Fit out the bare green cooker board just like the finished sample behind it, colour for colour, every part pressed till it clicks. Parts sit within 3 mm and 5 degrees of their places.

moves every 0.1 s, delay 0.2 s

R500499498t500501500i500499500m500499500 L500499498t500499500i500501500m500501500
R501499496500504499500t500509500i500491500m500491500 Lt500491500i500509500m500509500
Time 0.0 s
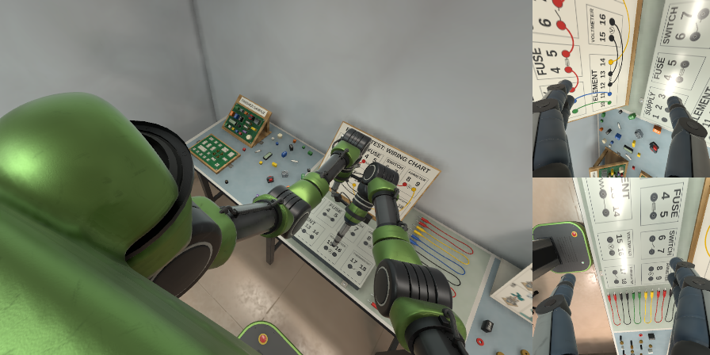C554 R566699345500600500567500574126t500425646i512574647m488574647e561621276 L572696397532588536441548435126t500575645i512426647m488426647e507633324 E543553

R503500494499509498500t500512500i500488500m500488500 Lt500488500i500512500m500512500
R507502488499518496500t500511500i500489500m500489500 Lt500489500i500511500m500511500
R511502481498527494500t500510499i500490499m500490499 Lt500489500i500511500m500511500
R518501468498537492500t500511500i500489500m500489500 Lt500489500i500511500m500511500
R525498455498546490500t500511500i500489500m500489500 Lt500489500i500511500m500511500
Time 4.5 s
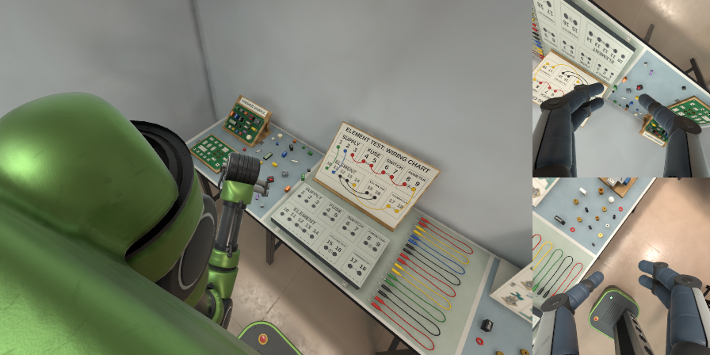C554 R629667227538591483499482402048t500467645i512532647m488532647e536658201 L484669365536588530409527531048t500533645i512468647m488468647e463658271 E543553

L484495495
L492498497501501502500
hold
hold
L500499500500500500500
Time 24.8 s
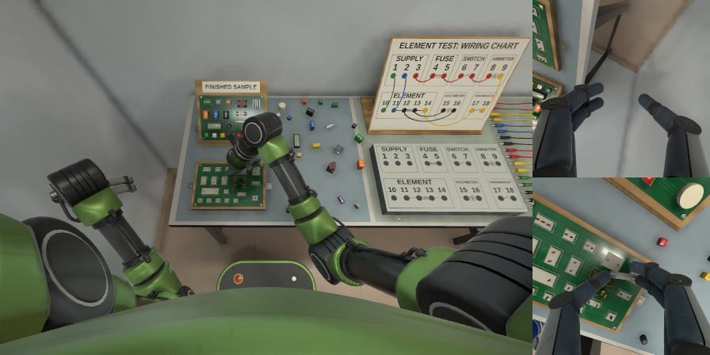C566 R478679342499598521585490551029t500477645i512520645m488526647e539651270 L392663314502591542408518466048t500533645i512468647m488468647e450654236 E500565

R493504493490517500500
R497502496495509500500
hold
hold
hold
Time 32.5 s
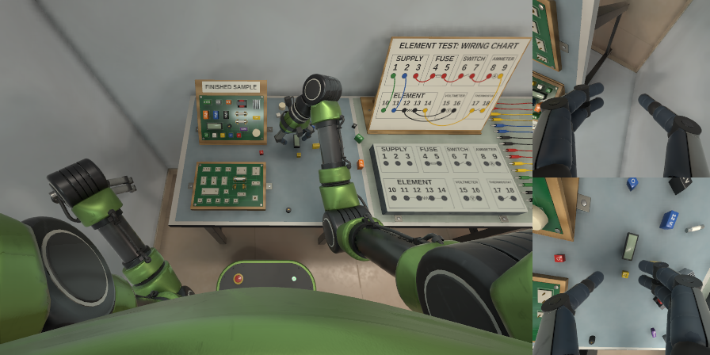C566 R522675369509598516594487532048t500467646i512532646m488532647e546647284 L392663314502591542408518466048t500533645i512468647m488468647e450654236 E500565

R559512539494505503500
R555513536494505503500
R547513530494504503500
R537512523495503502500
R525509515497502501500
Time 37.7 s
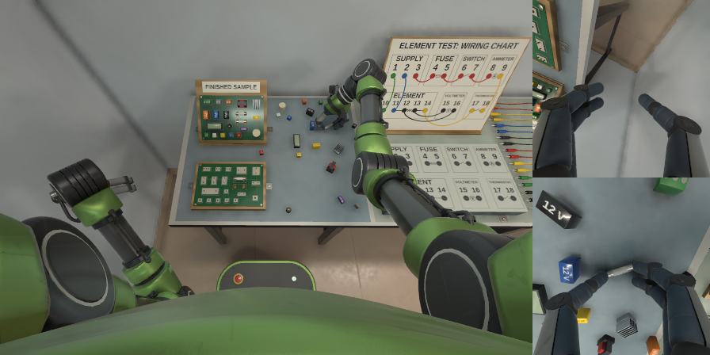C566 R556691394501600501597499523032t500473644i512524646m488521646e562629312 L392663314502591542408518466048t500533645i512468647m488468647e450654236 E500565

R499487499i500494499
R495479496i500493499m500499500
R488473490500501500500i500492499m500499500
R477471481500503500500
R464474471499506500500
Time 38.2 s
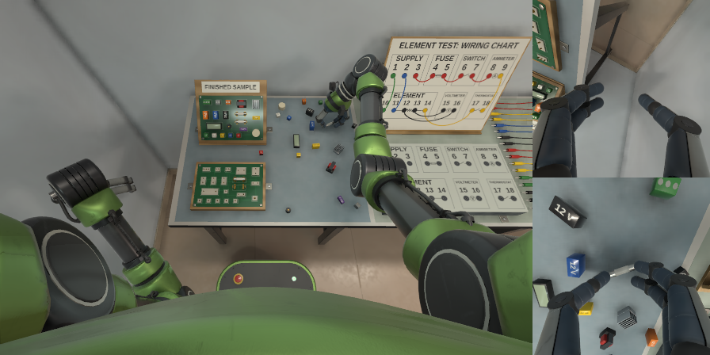C566 R555686393502600501597498523030t500476644i512526646m488520646e561630310 L392663313502591542408518466048t500533645i512468647m488468647e449654236 E500565

R453478462499507500500
R447483457499509500500
R445488455499509500500
R444492455499510500500
R443495455499510501500
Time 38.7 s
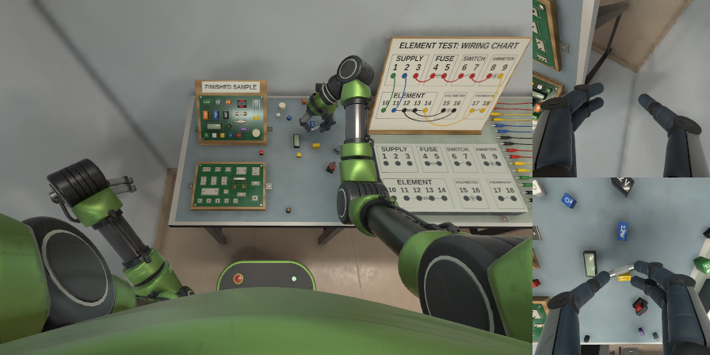C566 R536676378503600500599497513030t500476645i512526647m488520646e554640298 L392663313502591542408518466048t500533645i512468647m488468647e450654236 E500565

R444497455499510501500
R444499455499509501500
R444500455500509501500
R444502454500509502500
R444504454500509502500
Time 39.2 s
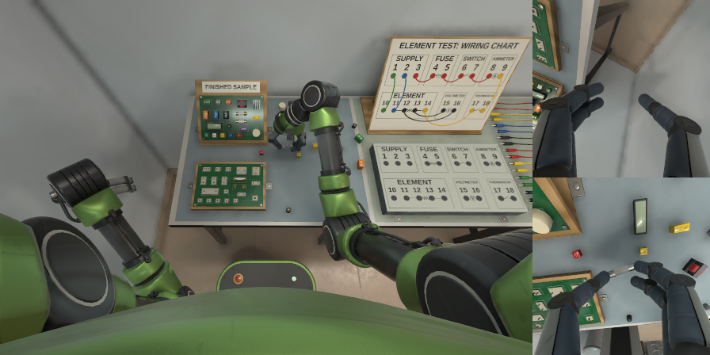C566 R511674357502600499600498498030t500476645i512526647m488520646e546648281 L392663314502591542408518466048t500533645i512468647m488468647e450654236 E500565

R445507455500509501500
R445511455500508501500
R450514459501507501500
R458516465501506500500
R469515474
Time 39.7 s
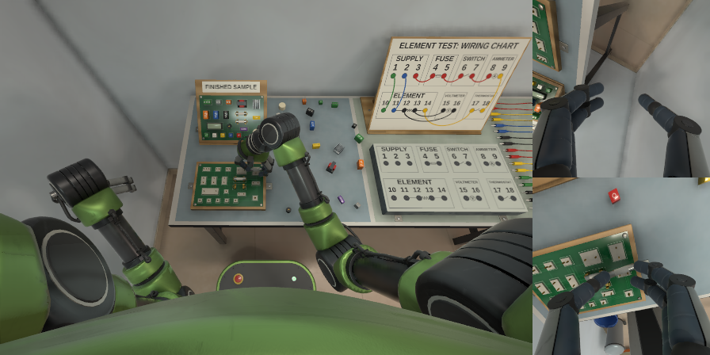C566 R485678337501600499599499484030t500476645i512526647m488520646e543652266 L392663314502591542408518466048t500533645i512468647m488468647e450654236 E500565

R480512482501502500500
R489508489
hold
hold
hold
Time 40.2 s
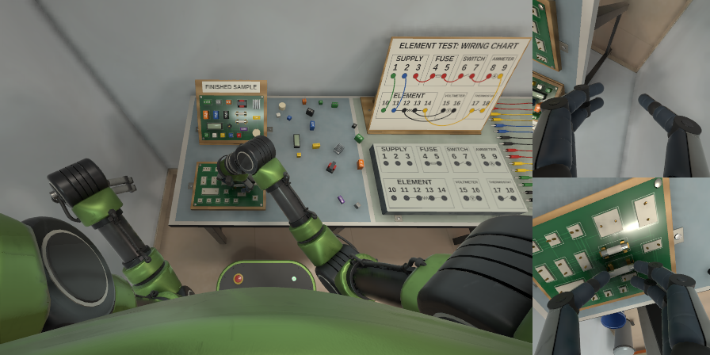C566 R474683327502600501598498479030t500476645i512526647m488520646e543653260 L392663314502591542408518466048t500533645i512468647m488468647e450654236 E500565

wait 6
R499500501500503499500
R499500502500505498500
R499500502500504498500
R500501500
R501503499500501499500t500504500i500491498m500499500
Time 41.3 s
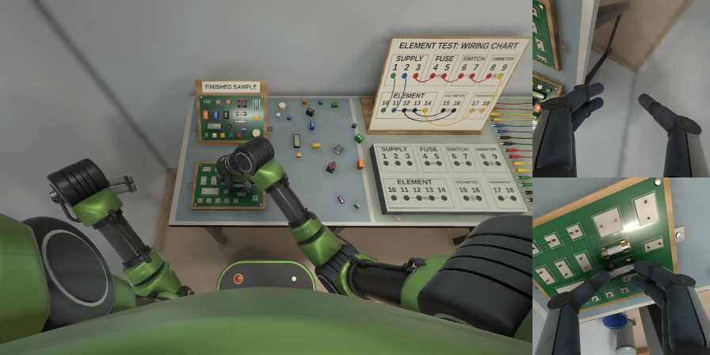C566 R474684328503600500597497476030t500476645i512526647m488520646e542653260 L392663314502591542408518466048t500533645i512468647m488468647e450654236 E500565

R501503499
hold
R500501499
hold
hold
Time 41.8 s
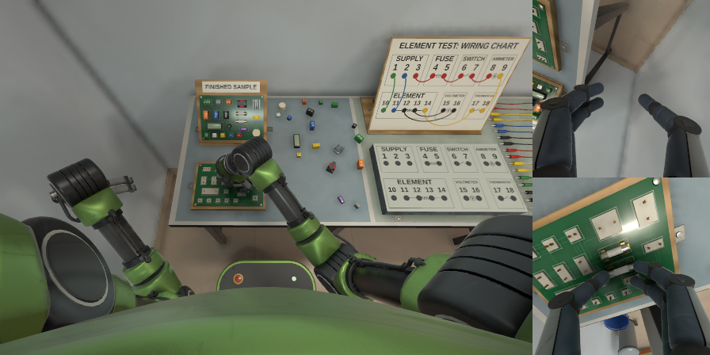C566 R474685328504600500597496474029t500475645i512525647m488519645e542653261 L392663314502591542408518466048t500533645i512468647m488468647e450654236 E500565

hold
Rt500503499i500496499
Rt500501500i500499500
Rt500498500i500501500m500502500
Rt500497500i500503500m500503500
Rt500496500i500504500m500505500
Rt500495500i500504500m500507501
Rt500497500i500502500m500507501
Rt500498500m500506501
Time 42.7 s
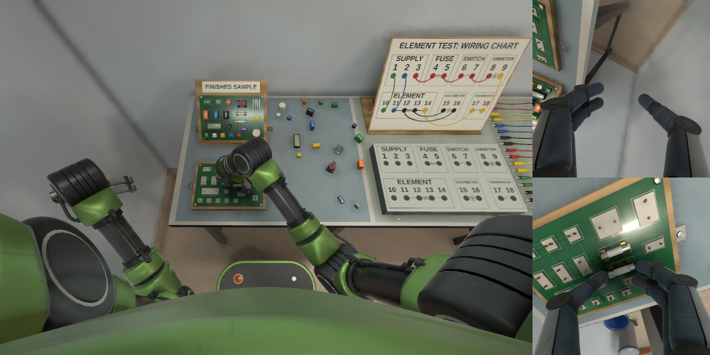C566 R474685328504600500597496474036t500472645i512529647m488522646e542653261 L392663314502591542408518466048t500533645i512468647m488468647e450654236 E500565

Rm500507501
Rm500507501
Rm500508501
R502499499m500509501
R501496499m500504501
R501492500m500499500
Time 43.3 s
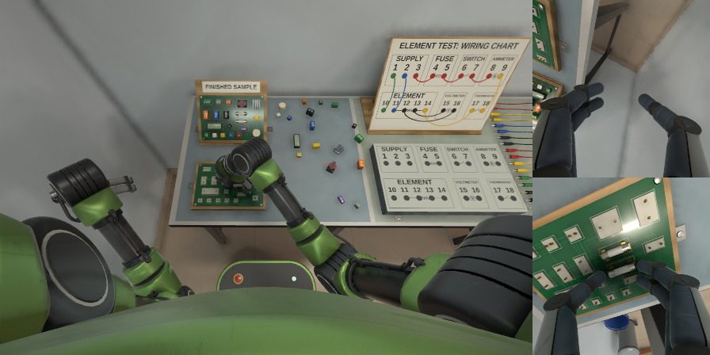C566 R474685328504600500597496474043t500470645i512530647m488530646e542653261 L392663314502591542408518466048t500533645i512468647m488468647e450654236 E500565

R502489499500500499500m500497500
R505487499499500497500
R510488498497500493500
R515491498496500489500
R516495498496501488500
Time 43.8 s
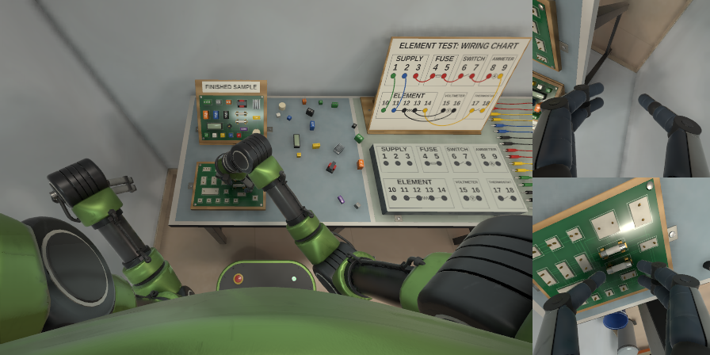C566 R475681328507600499596493474043t500470645i512530647m488530647e541653261 L392663314502591542408518466048t500533645i512468647m488468647e450654236 E500565

R514498498496501490500
R510499498497500493500
hold
hold
hold
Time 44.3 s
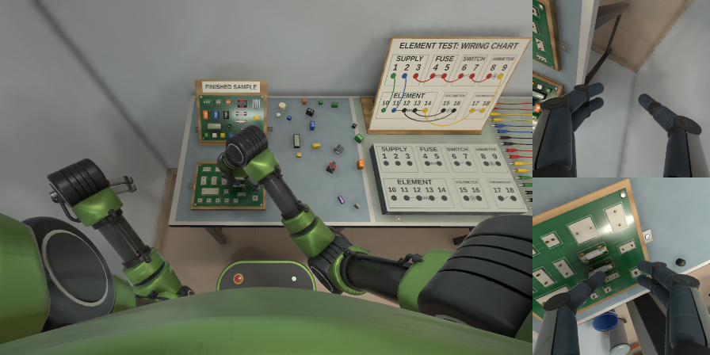C566 R481679327521598494594478475043t500470645i512530647m488530647e538652265 L392663314502591542408518466048t500533645i512468647m488468647e450654236 E500565

hold
hold
R501500499
R501501499
hold
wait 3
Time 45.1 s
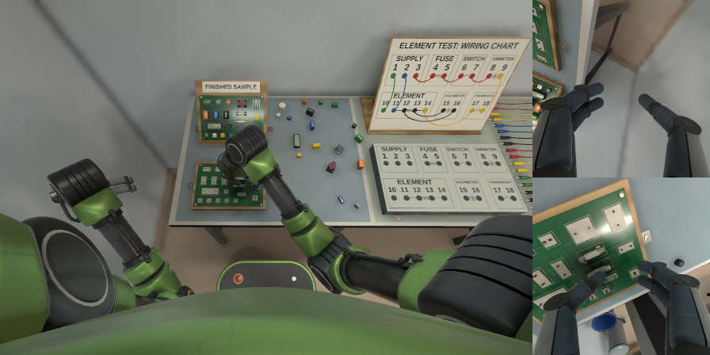C566 R481680327522597494594477475043t500470645i512530647m488530647e538652265 L392663314502591542408518466048t500533645i512468647m488468647e450654236 E500565

R501502500
R500504499501500500500
R500506499
R500506499
R501507499
R502509499
R502510499t500497502
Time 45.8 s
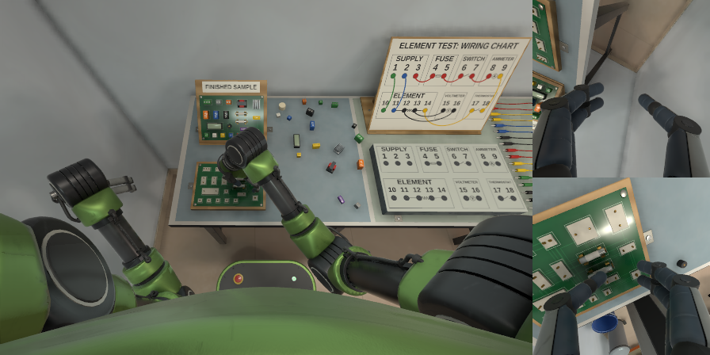C566 R481681327522598495594478475041t500471645i512530647m488530647e538652265 L392663314502591542408518466048t500533645i512468647m488468647e450654236 E500565

R502511499t500496502
R502511499t500495502
R503512498t500493502
R504512498t500491503
R501500500500500500500t500489503
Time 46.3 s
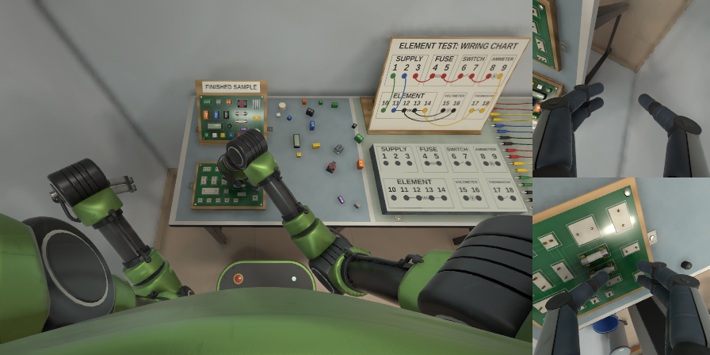C566 R480683328520598495595479475038t500475644i512530647m488530647e539652265 L392663314502591542408518466048t500533645i512468647m488468647e450654237 E500565

Rt500488503
Rt500487503
hold
Rt500490502
Rt500490501
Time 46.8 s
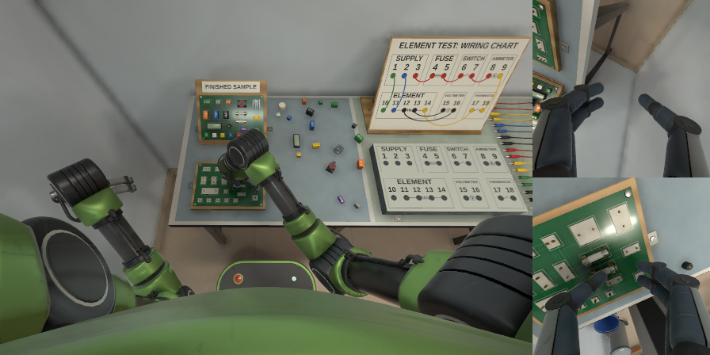C566 R480682328519598496595481475042t500471645i512530647m488530647e539652264 L392663314502591542408518466048t500533645i512468647m488468647e449654236 E500565

Rt500490501
R500499499t500488501i500502500m500502500
R500492499
R506484502500501500500t500490500
R515476507500503500500t500500499
R531476514501505501500t500507499
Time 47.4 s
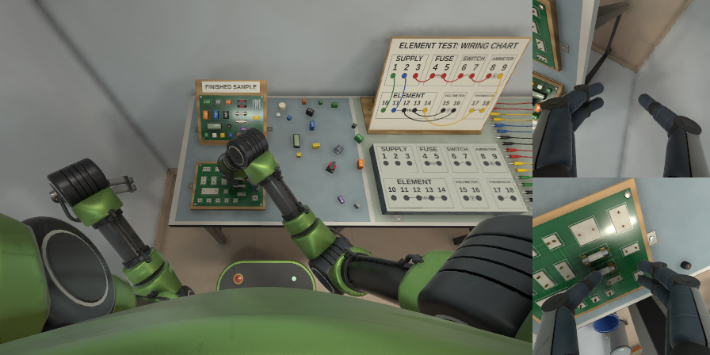C566 R480681328519598496595480475052t500461647i512531647m488531647e539652264 L392663314502591542408518466048t500533645i512468647m488468647e450654236 E500565

R546480521501508502500t500508499
R557488526501510502500
R562494529502511502500t500503500
R564499530502511502500t500502500
R565502529502511502500
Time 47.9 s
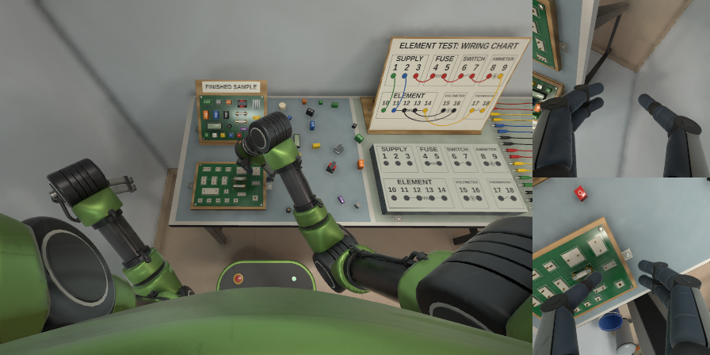C566 R495672335517598495592483466049t500465646i512532647m488532647e542652266 L392663314502591542408518466048t500533645i512468647m488468647e450654236 E500565

R565504529502511503500
R564505529502511503500
R564507530502511502500
R564508530502511502500
R564511529502510502500
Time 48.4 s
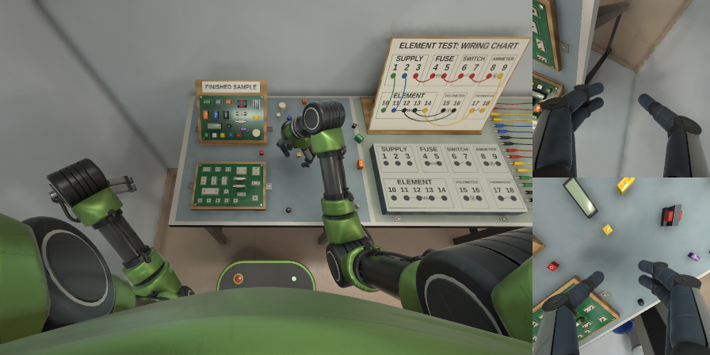C566 R523673350511599495586488450047t500467646i512532647m488532647e549652267 L392663314502591542408518466048t500533645i512468647m488468647e450654236 E500565

R563512528503510503500
R557513525503509503500
R548513521502508502500
R534511516501506501500
R523508510501504500500
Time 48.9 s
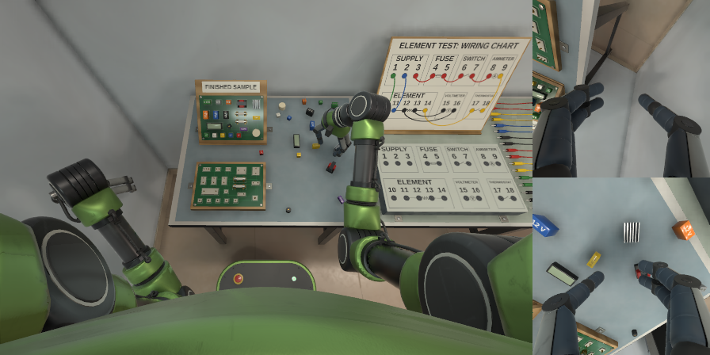C566 R551678363505600496577494436047t500467646i512532647m488532647e555651273 L392663314502591542408518466048t500533645i512468647m488468647e449654236 E500565

R512504505501502500500
R505502501
hold
R500500499
hold
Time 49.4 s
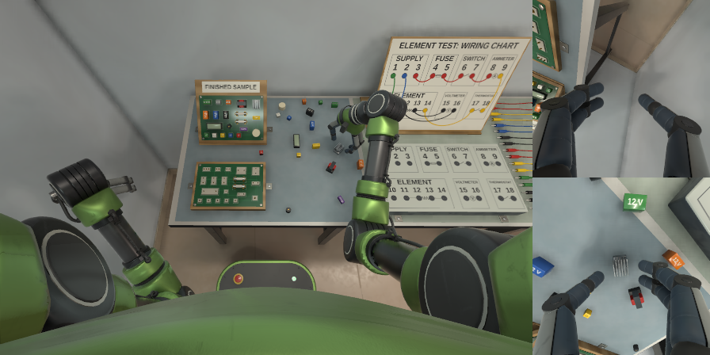C566 R562682368503600497573496432047t500467646i512532647m488532647e558650277 L392663314502591542408518466048t500533645i512468647m488468647e449654236 E500565

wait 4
R499499499
hold
hold
hold
R500507499t500506500i500493500m500494500
R500515499501500501500t500512500i500487500m500488500
R500519498t500512500m500488500
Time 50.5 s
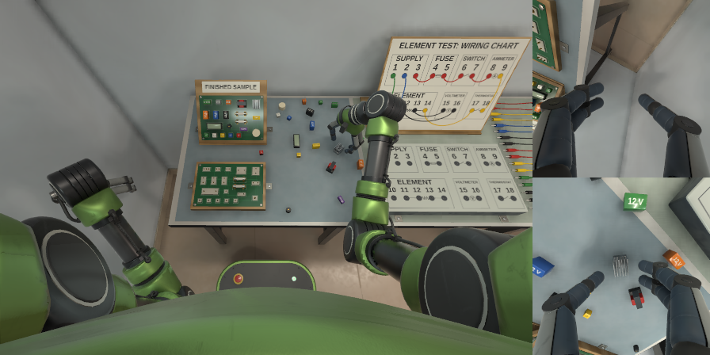C566 R562682368503600497573496432047t500467646i512532647m488532647e558650276 L392663314502591542408518466048t500533645i512468647m488468647e449654236 E500565

R500517499t500512500i500488500m500488500
R500511499t500506498i500495498m500495498
Rt500503500i500496500m500497500
Rt500507497i500494498m500494498
Rt500515494i500487496m500488496
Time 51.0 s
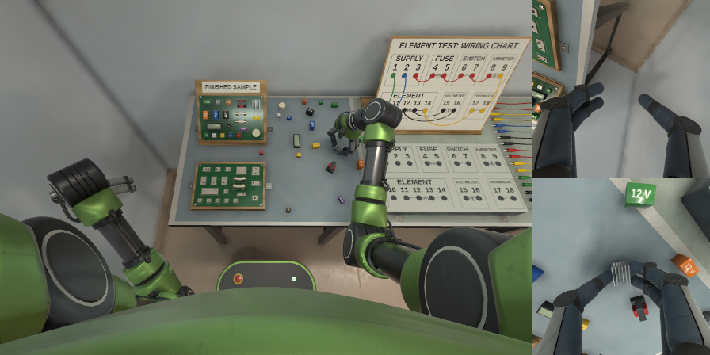C566 R561689368502600498573497432021t500481646i512519647m488519647e558651275 L392663314502591542408518466048t500533645i512468647m488468647e449654236 E500565

Rt500522490i500481493m500482493
hold
Ri500482493
R500499499
R500494499
R499487499
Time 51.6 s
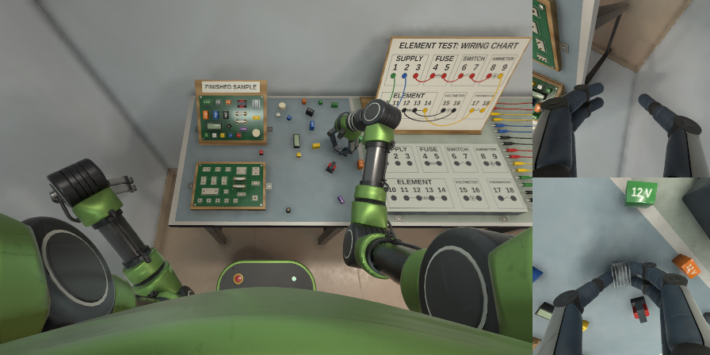C566 R561689368502600498573497432018t500483644i512517647m488518646e558651274 L392663314502591542408518466048t500533645i512468647m488468647e449654236 E500565

R490479497500497500500
R479476493500493499500
R463477487500488499500
R449482483499485499500
R440487480499483499500
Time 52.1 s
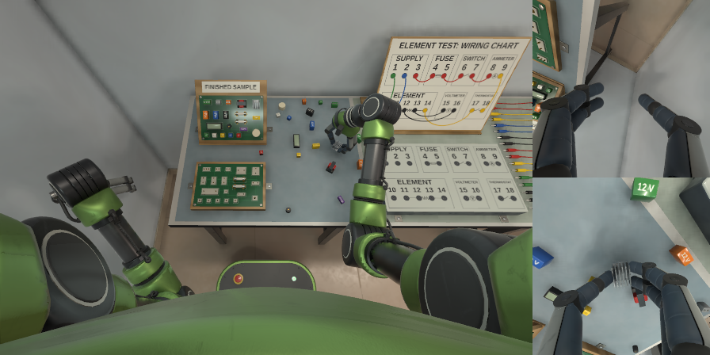C566 R557682367503600498576496436018t500483644i512518647m488518646e557651275 L392663314502591542408518466048t500533645i512468647m488468647e449654236 E500565

R436491479499482499500
R435494478499481499500
R434497478499480500500
R434499478499480500500
R434501478499480500500
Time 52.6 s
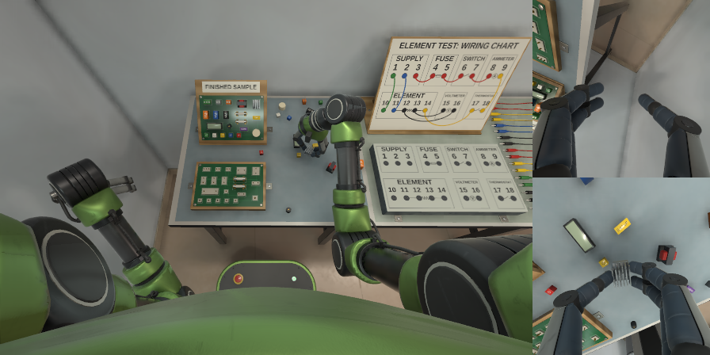C566 R529677358506600498591493459018t500483644i512517647m488518646e551652272 L392663314502591542408518466048t500533645i512468647m488468647e450654236 E500565

R435503478499481501500
R436504479499481501500
R444506481500483501500
R454506485500486501500
R468506489500491501500
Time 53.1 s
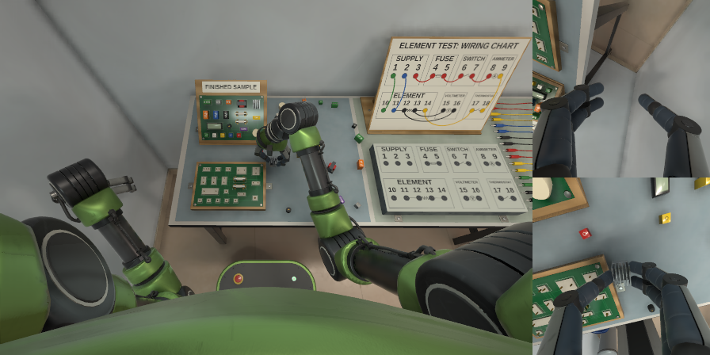C566 R500678348507600499599493489018t500483644i512518647m488518646e544651271 L392663314502591542408518466048t500533645i512468647m488468647e450654236 E500565

R479504493500494501500
R490502496
hold
R500500499500500501500
hold
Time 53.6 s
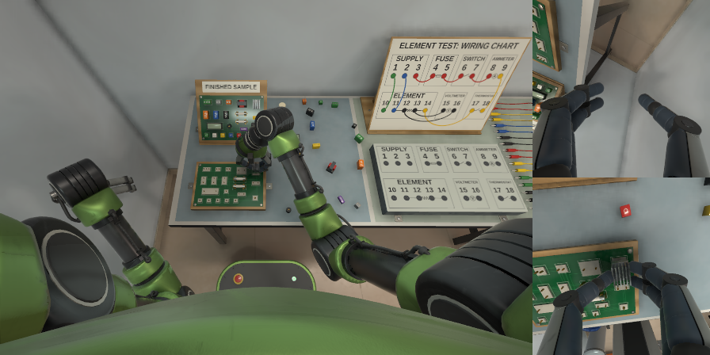C566 R488681344507600500600493501018t500483644i512518647m488518646e540651272 L392663314502591542408518466048t500533645i512468647m488468647e450654236 E500565

hold
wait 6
R502499499
hold
hold
hold
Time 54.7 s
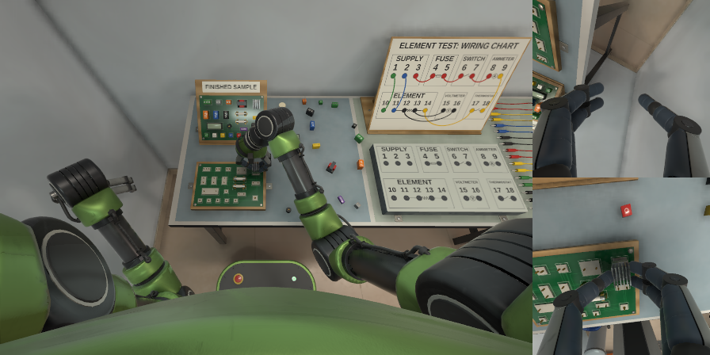C566 R488681344506600500600494501018t500483644i512518647m488518646e540651271 L392663314502591542408518466048t500533645i512468647m488468647e450654236 E500565

R500501499500501501500t500519492i500481492
R500502500500503502500
R501504500
R501505500
hold
hold
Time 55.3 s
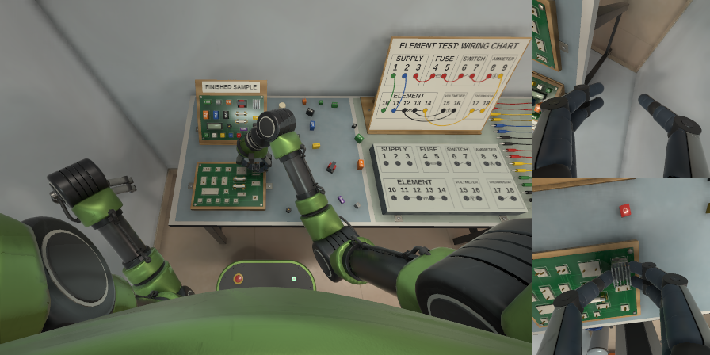C566 R488682344505600500600495499018t500482644i512517646m488518646e541651271 L392663314502591542408518466048t500533645i512468647m488468647e450654236 E500565

hold
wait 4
R501501499t500526487i500476489m500477490
R501504499t500528486i500474488m500476489
R501506499m500475489
R501507499t500528486
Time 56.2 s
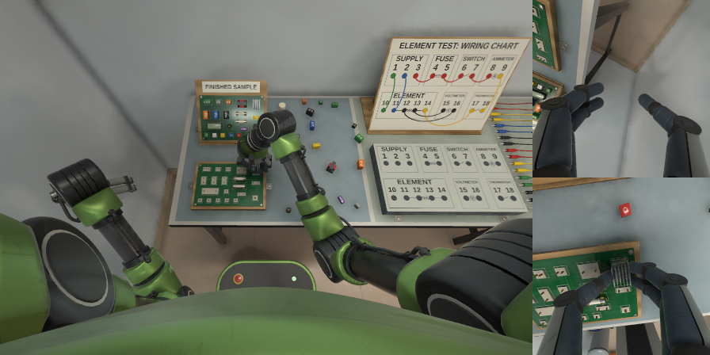C566 R488683344504600500600496498017t500483644i512517646m488518646e541651271 L392663314502591542408518466048t500533645i512468647m488468647e450654236 E500565

R501506500
R501509500
R501510500
R501512499t500529484i500475489m500476490
hold
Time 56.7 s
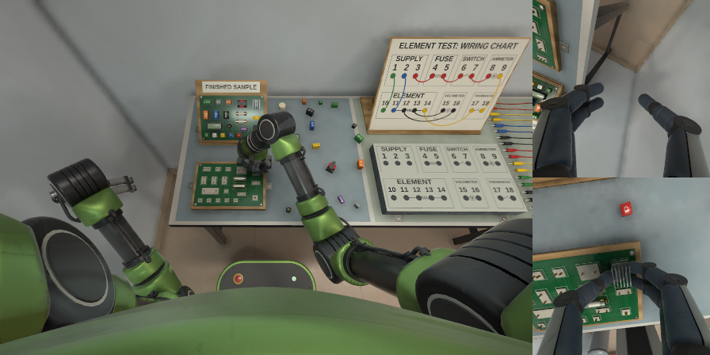C566 R488684345504600500600496499017t500483644i512517646m488517646e541651271 L392663314502591542408518466048t500533645i512468647m488468647e450654237 E500565

hold
R501500500
hold
hold
hold
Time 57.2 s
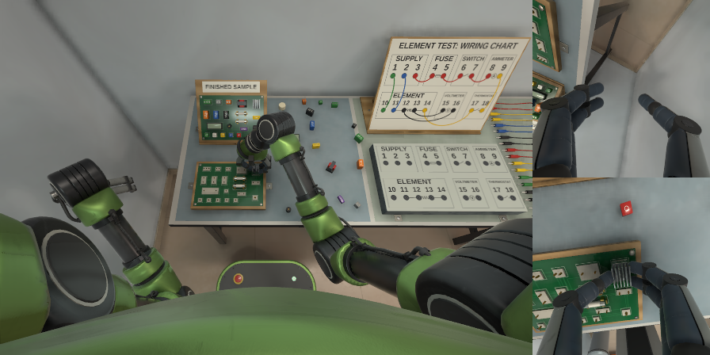C566 R488684344505600500600495499017t500483644i512517646m488518646e541651271 L392663314502591542408518466048t500533645i512468647m488468647e450654237 E500565

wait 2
R501500500t500518492i500485494m500485494
Rt500503499i500497499m500497499
R501499499t500499500i500501500m500501500
R501498499t500498500i500502500m500502500
R501497499t500497500i500503500m500503500
R501495500t500494500i500508500m500507500
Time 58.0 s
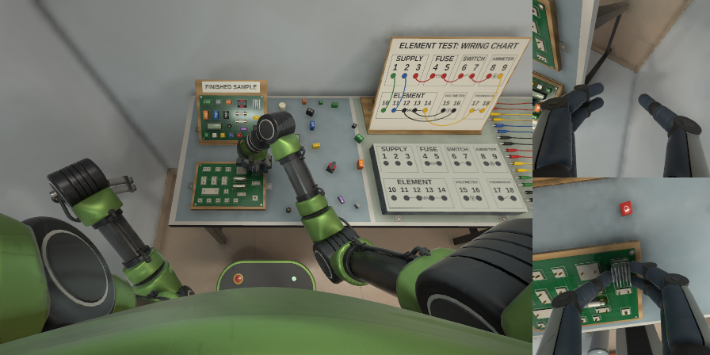C566 R488684344505600500600495498021t500481644i512519646m488519646e541651270 L392663314502591542408518466048t500533645i512468647m488468647e450654236 E500565

R501490500t500488501i500511500m500510500
R501484500501499500500t500490501
R507476505505493498500m500506500
R516472512511485494500
R530474524519473489500
